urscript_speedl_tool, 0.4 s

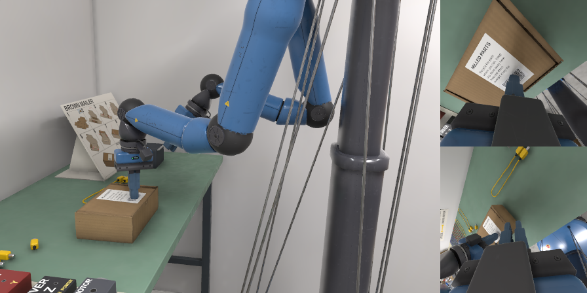R -145 302 1201, -56 82 -9, 61 49 62, 10. L -224 397 1032, -1 100 0, 92 1 38, 0. Base. Camera 478, 1 24 97, 100 -3 0

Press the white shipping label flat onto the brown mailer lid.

speedl(in_tool([0.001, 0.001, 0.001, 0.00, 0.00, 0.00]), a=5) # right
rq_move(118) # right
speedl(in_tool([-0.030, -0.006, -0.097, 0.03, 0.10, -0.31]), a=5) # left
rq_move(146) # left
set_base([0.000, 0.000, 0.000])
